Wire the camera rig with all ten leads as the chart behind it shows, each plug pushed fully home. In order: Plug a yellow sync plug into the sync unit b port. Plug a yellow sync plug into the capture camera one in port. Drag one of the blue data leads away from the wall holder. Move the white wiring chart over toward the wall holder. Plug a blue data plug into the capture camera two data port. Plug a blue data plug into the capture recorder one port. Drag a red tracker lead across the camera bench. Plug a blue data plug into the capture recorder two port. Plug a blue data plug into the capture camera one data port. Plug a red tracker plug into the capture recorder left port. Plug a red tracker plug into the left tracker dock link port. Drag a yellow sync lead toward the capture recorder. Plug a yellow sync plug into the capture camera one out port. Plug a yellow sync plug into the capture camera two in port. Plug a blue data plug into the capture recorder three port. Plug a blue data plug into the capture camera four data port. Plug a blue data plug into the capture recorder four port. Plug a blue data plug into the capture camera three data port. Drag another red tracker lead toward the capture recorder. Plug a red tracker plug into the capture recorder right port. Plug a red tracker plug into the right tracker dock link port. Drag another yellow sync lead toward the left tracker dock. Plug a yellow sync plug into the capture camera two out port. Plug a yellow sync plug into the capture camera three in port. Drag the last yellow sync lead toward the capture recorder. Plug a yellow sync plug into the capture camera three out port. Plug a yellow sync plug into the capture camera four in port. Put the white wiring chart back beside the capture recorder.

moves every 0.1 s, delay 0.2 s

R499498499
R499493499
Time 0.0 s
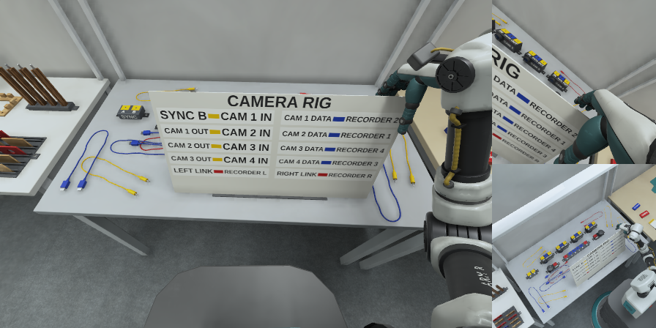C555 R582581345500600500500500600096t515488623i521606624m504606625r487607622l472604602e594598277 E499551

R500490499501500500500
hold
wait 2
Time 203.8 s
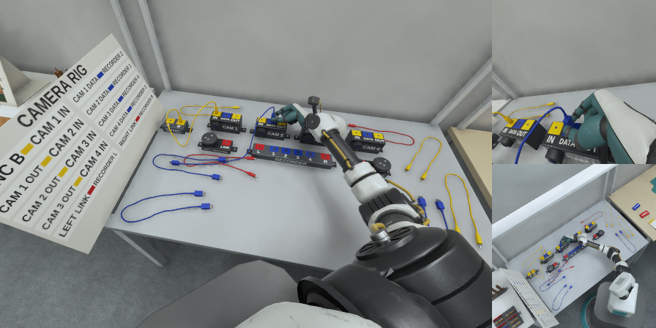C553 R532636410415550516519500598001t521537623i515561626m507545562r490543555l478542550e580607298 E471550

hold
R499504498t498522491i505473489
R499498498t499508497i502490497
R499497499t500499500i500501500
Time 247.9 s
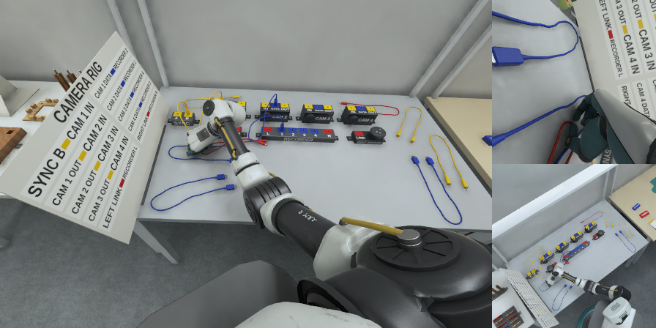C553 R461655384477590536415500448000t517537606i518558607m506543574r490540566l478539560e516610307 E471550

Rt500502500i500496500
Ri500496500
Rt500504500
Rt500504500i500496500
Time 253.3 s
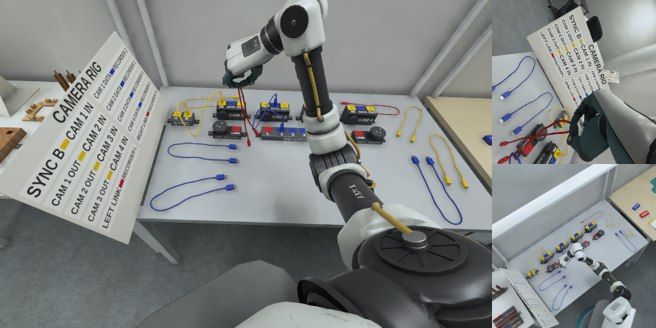C553 R498581376488591539403497477000t517540608i519552608m507545563r490543555l478542551e552596321 E471550

hold
hold
hold
hold
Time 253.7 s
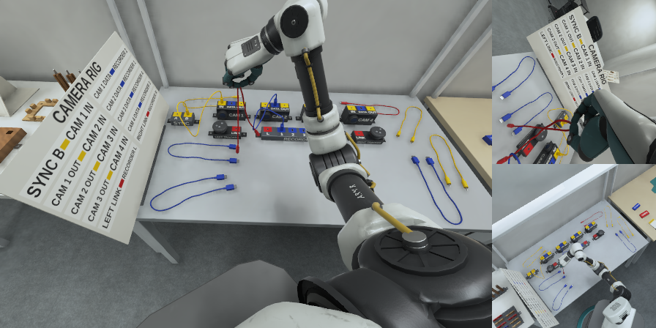C553 R498581376488591539403497477000t517540608i519552608m507545563r490543555l478542551e552596321 E471550

hold
hold
hold
hold
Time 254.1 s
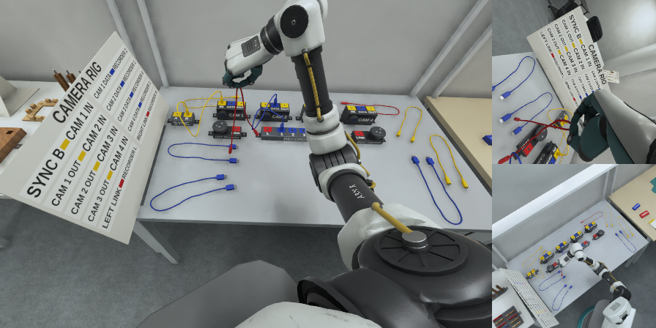C553 R498581376488591539403497477000t517540608i519552608m507545563r490543555l478542551e552596321 E471550

hold
hold
hold
hold
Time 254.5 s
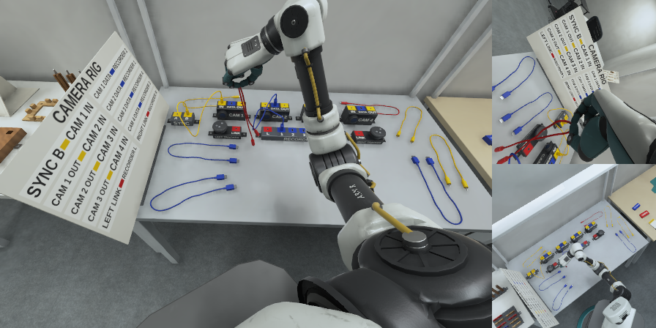C553 R498581376488591539403497477000t517540608i519552608m507545563r490543555l478542551e552596321 E471550

hold
hold
hold
hold
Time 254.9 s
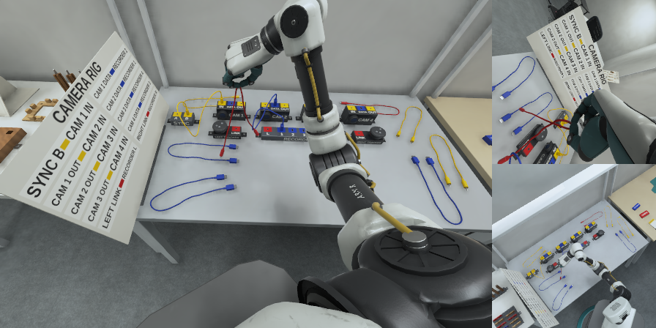C553 R498581376488591539403497477000t517540608i519552608m507545563r490543555l478542551e552596321 E471550

hold
hold
hold
hold
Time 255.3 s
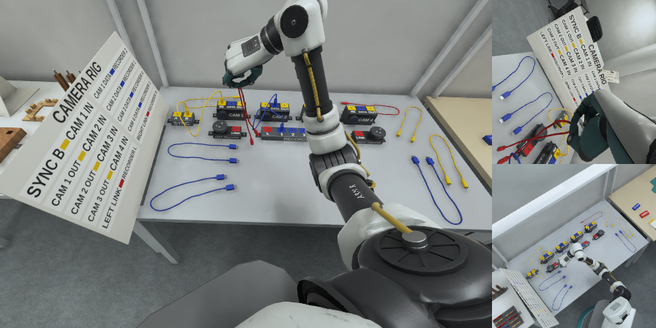C553 R498581376488591539403497477000t517540608i519552608m507545563r490543555l478542551e552596321 E471550

hold
hold
hold
hold
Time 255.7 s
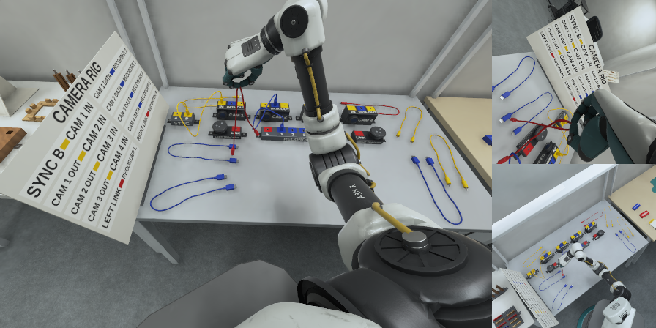C553 R498581376488591539403497477000t517540608i519552608m507545563r490543555l478542551e552596321 E471550

hold
hold
hold
hold
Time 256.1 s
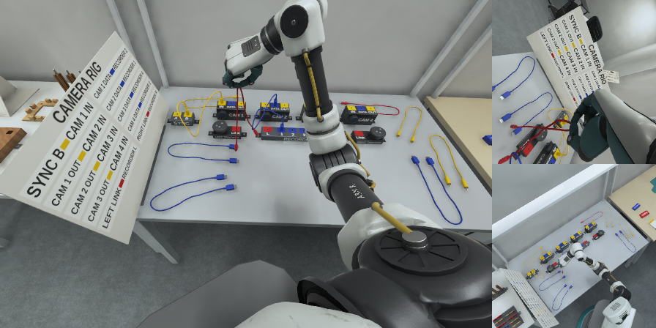C553 R498581376488591539403497477000t517540608i519552608m507545563r490543555l478542551e552596321 E471550

R505497504500503500500
R510496511499505499500
R515495517499508499500
R516494519499509500500
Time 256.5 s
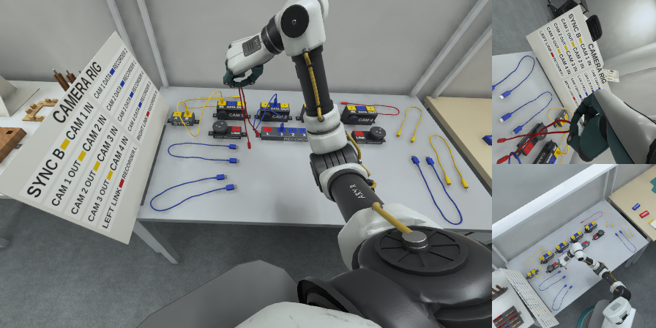C553 R500580378489591539402497480000t517540608i519552608m507545563r490543555l478542551e553595322 E471550

R518493521500511500500
R520492522501511500500
R521490523502512501500
R521486524504512501500
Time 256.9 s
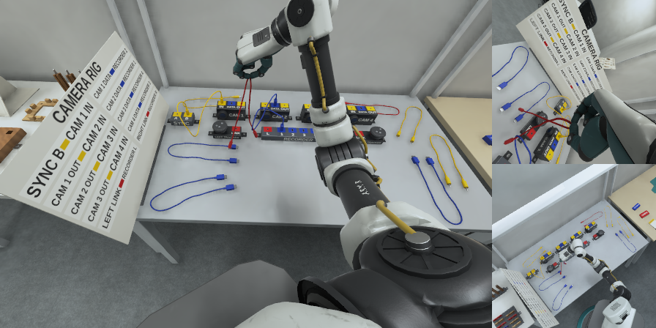C553 R507579386494592539400497493000t517540608i519552608m507545563r490543555l478542551e555592323 E471550

R519481521505511501500
R516477516507509501500
R512472509510507501500
R510467504512505500500
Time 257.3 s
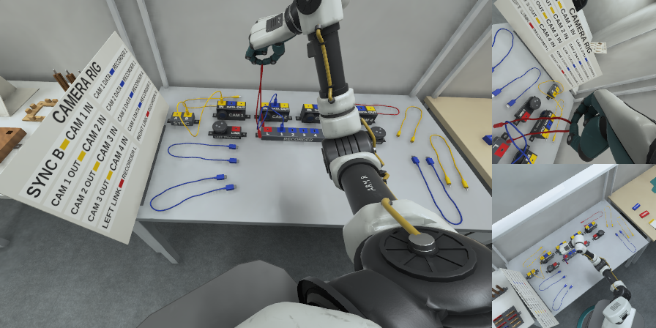C553 R515573395499589545400495507000t517540608i519552608m507545563r490543555l478542551e558588325 E471550

R509468497513504497500
R509474493512503495500
R511483490509502494500
R512490489506501493500
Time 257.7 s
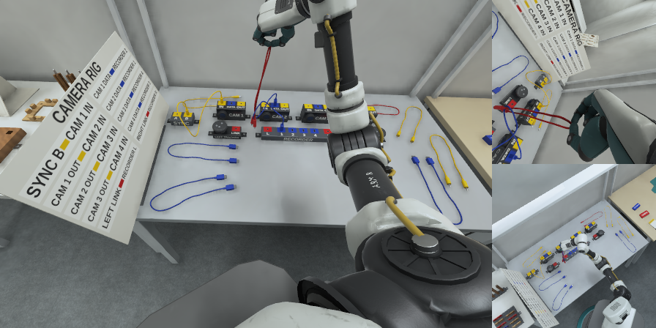C553 R519563397503582557401496512000t517540608i519552608m507545563r490543555l478542551e559586325 E471550

R513497490504502493500
R510500492503502494500
R506500495501501496500
hold
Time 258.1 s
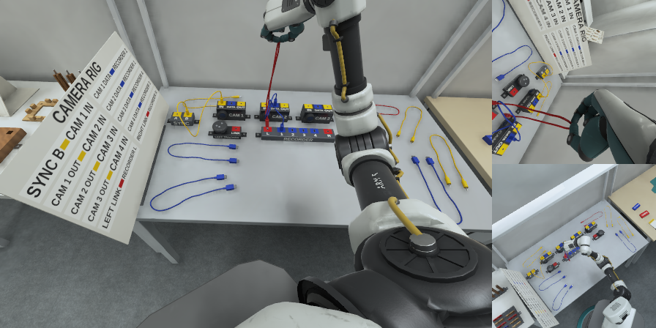C553 R524560393512576563401504515000t517540608i519552608m507545563r490543555l478542551e564585324 E471550

hold
hold
R499498498
hold
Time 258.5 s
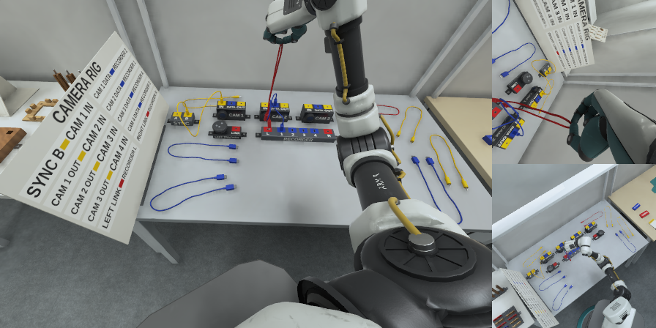C553 R525560393514576563401506515000t517540608i519552608m507545563r490543555l478542551e564585324 E471550

hold
R499498498
hold
hold
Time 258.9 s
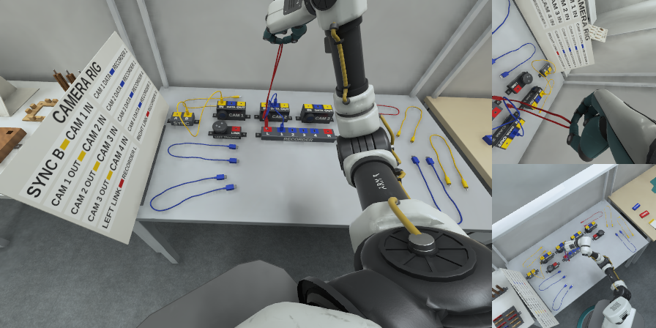C553 R525560393514576563401506515000t517540608i519552608m507545563r490543555l478542551e564585324 E471550

R499498498
hold
hold
hold
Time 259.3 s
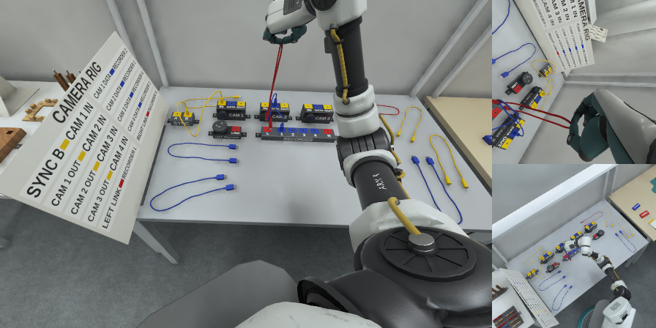C553 R525560393514576563401506515000t517540608i519552608m507545563r490543555l478542551e564586324 E471550

hold
hold
R498492499502500500500
R496485500504500500500
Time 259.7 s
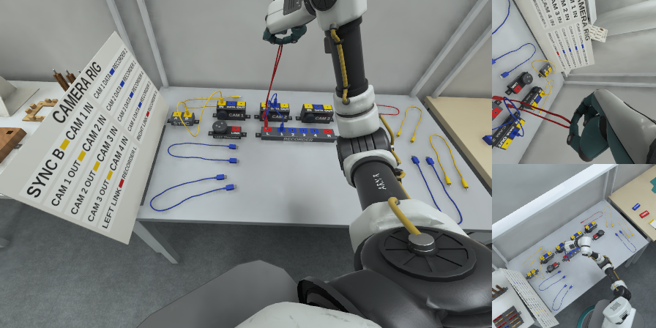C553 R525560393514576563401506515000t517540608i519552608m507545563r490543555l478542551e564586324 E471550

R493477501506500500500
R492474502506500500500
R491470502507500500500
R491468502508500499500
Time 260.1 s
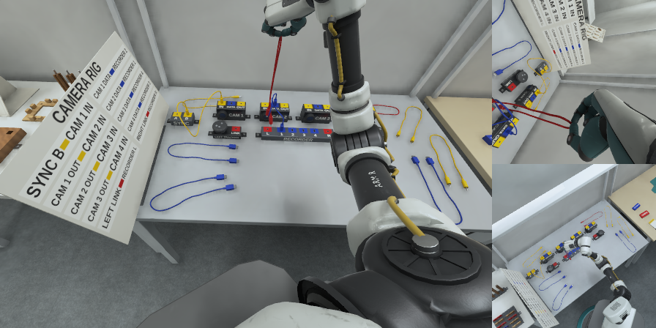C553 R523553394513572568401505515000t517540608i519552608m507545563r490543555l478542551e558584327 E471550

R491466502509500499500
R491467502509500499500
R492469502508500500500
R493473502507500500500
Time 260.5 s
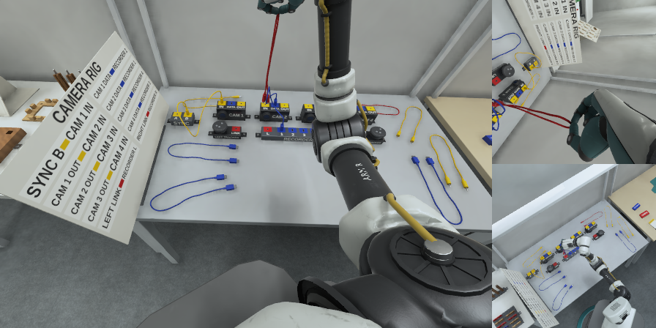C553 R520541395514564575401504515000t517540608i519552608m507545563r490543555l478542551e547579331 E471550

R494478501505500500500
R495483500504500500500
R497489499
hold
